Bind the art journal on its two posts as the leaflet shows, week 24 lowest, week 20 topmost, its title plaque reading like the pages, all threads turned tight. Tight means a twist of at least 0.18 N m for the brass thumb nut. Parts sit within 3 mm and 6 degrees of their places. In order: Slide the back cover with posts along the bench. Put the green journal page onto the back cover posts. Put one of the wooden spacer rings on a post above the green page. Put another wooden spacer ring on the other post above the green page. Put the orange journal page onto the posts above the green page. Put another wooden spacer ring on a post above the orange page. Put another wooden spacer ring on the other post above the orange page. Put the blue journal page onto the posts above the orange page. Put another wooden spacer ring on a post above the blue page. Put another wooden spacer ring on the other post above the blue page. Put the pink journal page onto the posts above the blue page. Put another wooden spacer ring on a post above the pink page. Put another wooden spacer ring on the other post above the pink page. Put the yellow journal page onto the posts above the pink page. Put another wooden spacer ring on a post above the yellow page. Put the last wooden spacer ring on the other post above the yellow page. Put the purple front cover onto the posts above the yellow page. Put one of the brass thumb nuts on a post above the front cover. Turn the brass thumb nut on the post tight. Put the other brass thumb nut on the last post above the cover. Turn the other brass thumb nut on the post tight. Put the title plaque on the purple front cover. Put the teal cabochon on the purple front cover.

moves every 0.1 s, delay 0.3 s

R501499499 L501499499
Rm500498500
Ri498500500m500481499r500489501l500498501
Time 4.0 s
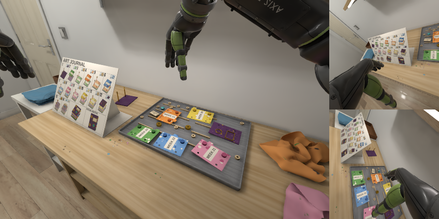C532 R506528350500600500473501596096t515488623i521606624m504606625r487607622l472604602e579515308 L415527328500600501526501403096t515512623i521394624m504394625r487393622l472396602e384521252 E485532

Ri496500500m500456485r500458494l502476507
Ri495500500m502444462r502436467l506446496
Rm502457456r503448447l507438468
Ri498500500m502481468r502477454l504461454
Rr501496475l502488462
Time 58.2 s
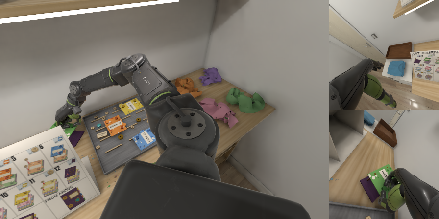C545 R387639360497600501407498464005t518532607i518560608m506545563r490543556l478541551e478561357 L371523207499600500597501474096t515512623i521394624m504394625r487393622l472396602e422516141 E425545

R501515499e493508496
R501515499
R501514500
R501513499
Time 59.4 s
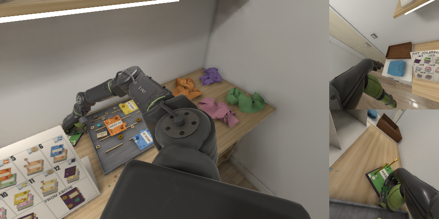C545 R387653360497600500407498464006t518532607i518561608m506545563r490543556l478541551e474570353 L371522207499600500597501474096t515512623i521394624m504394625r487393622l472396602e422516141 E425545

Rt500497500i500502500
Rt500497500
hold
Rt500497500
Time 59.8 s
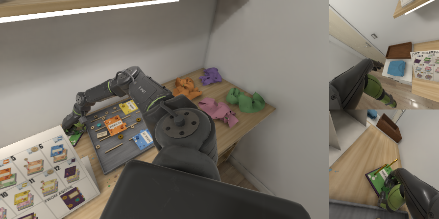C545 R387653360497600500407498464011t518529607i518564608m506545563r490543556l478541551e474569353 L371522207500600500597501474096t515512623i521394624m504394625r487393622l472396602e422516141 E425545

Rt500497500
hold
Rt500496501
R502497500
R503487500
R503474500
R501462499t500501501i500501500m500499503r500499502l500499501e506475507
R501457498t500502500m500500506r500497504l501497503
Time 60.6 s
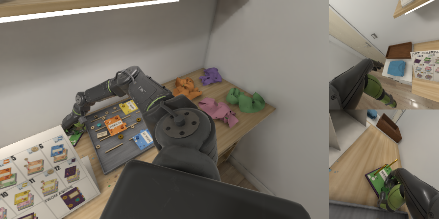C545 R387652360498600501407498464013t518527606i518565608m506545563r490543556l478541551e475568354 L372522207500600500597501474096t515512623i521394624m504394625r487393622l472396602e422516141 E425545

R503459501t499503500m500500506r500498506l501498505
R508469505501499500500t499502499i499499499m500500508r500499508l501499507
R515485513502497501500t500503499i500496499m500499505r500500505
R523502521502495501500t500500499i500499500m500499504r500500504
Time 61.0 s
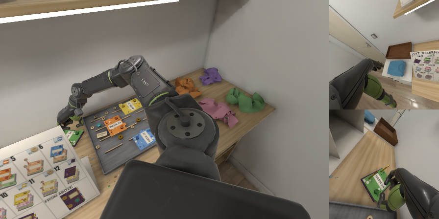C545 R387637360497600501407497464013t518527607i518566608m506544567r490541559l478539553e479558357 L371522207499600500597501474096t515512623i521394624m504394625r487393622l472396602e422516141 E425545

R530517527502494500500t500503499i500497499m500500501r499500500
R533524531503494500500t500500501i500501500m500500501r500500501
R533524531504494500500e511514502
R531521529503494500500t500499501e508511500
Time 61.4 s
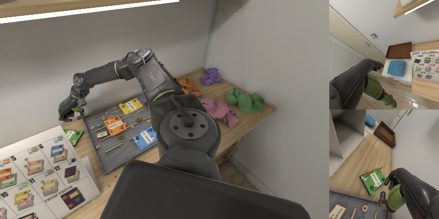C545 R394633367496600503409498460010t517529606i518564608m506543574r490540566l479539559e486559360 L371522207499600500597501474096t515512623i521394624m504394625r487393622l472396602e422516141 E425545

R526516524503494501500e504510500
R521513519502495501500
R514509512502497500500t500500499
R508506506
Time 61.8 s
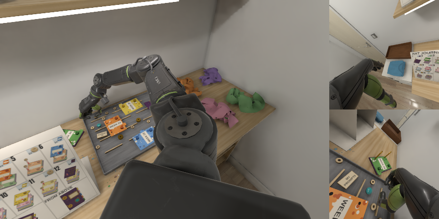C545 R408644380495600507413499452010t517529607i518564607m506543574r490540566l479539559e491564360 L371522207499600500597501474096t515512623i521394624m504394625r487393622l472396602e422516141 E425545

R504502502
hold
hold
hold
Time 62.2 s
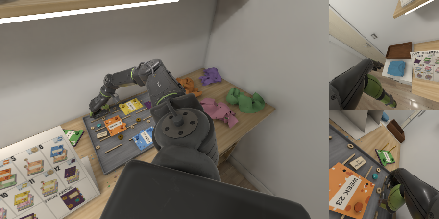C545 R413648386494599509414500448010t517529606i518564607m506543574r490540566l479539559e491567360 L371523207499600500597501474096t515512623i521394624m504394625r487393622l472396602e422516141 E425545

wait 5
R500502499
R500506498
R501507498e498510498
R500505498e498510498
R501505499
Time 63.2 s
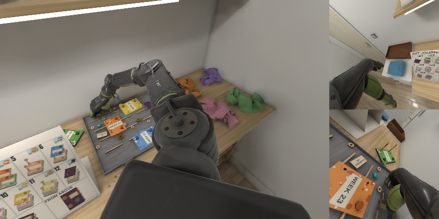C545 R412649386495599509414500448010t517529606i518564607m506543574r490540566l479539559e490568360 L371523207499600500597501474096t515512623i521394624m504394625r487393622l472396602e422516141 E425545

R501504499
R501502499
hold
hold
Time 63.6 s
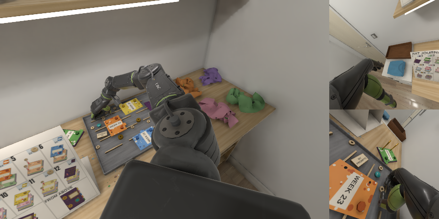C545 R413652386495599509414500448010t517529606i518564607m506543574r490540566l479539559e490570359 L371522207499600500597501474096t515512623i521394624m504394625r487393622l472396602e422516141 E425545

hold
R501500498
R501501498
R500501499
R500501499
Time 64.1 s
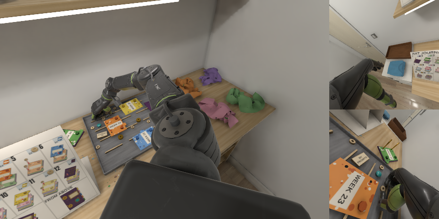C545 R413653386495599509414500448010t517529606i518564607m506543574r490540566l479539559e490571359 L371523207499600500597501474096t515512623i521394624m504394625r487393622l472396602e422516141 E425545

hold
R501500499
R501500499
Re499506499
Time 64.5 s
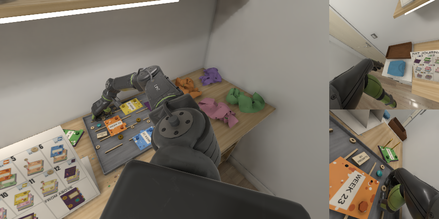C545 R413654386495599509414500448010t517529606i518564607m506543574r490540566l479539559e489572359 L371523207499600500597501474096t515512623i521394624m504394625r487393622l472396602e422516141 E425545

R500500499
R501501499
R501498499
hold
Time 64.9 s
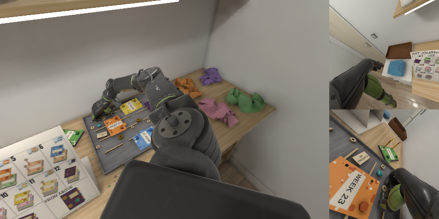C545 R412655386494599509414500448009t517529606i518564607m506543574r490540566l479539559e489573358 L371523207499600500597501474096t515512623i521394624m504394625r487393622l472396602e422516141 E425545

hold
hold
hold
Ri499500501
hold
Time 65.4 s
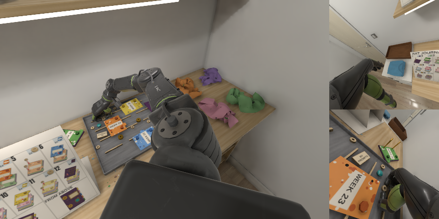C545 R413655386494599509414500448009t517529606i518564608m506543574r490540566l479539559e489573358 L371523207499600500597501474096t515512623i521394624m504394625r487393622l472396602e422516141 E425545

hold
Rt500504500i500496500
Ri501495500
Rt500504500i501495500
Rt500499500i500499500
Rt500501499i500498499m500500498r500500498l500500499
Rm500500497r500500497l500500497
Rt501503499i501497499m500500497
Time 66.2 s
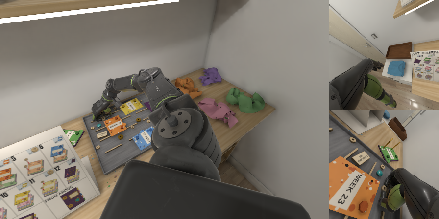C545 R412655386494599509414500448006t517532606i518561608m506543574r490540566l479539559e489573358 L371523207499600500597501474096t515512623i521394624m504394625r487393622l472396602e422516141 E425545

Rm500500497r500500497
Rm500500497r500500497l500501498
Ri500497499m500500497
Rr499501498l500501498
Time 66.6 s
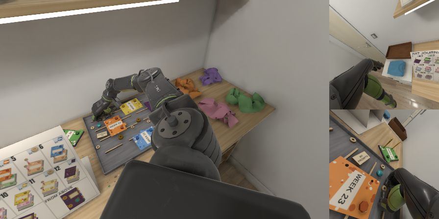C545 R413655386495599509414500448005t518532606i518561608m507543571r490540563l479539557e489573358 L371523207499600500597501474096t515512623i521394624m504394625r487393622l472396602e422516141 E425545

R501498498
R501490498
R500481498
R497473495
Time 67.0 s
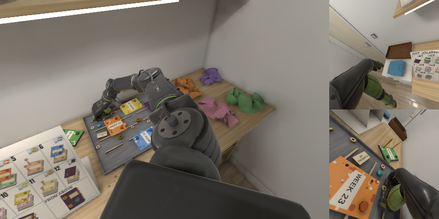C545 R413655386495599509414500448005t518532606i518561608m507543568r490541560l478540555e490573358 L371523207499600500597501474096t515512623i521394624m504394625r487393622l472396602e422516141 E425545

R494469490
R488468483499500499500
R482470475498500499500
R477475469498500499500
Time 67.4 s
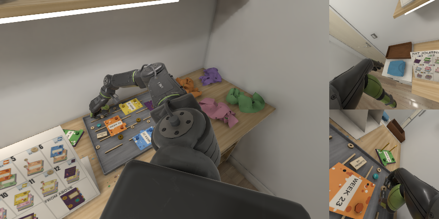C545 R411645384494599509414500448005t518532606i518560608m507543568r490541560l478540554e493567360 L371523207499600500597501474096t515512623i521394624m504394625r487393622l472396602e422516141 E425545

R474480465498500499500e486490498
R471487462498499499500e478494496
R469493460498499499500e476497493
R471498460498500499500e475500492
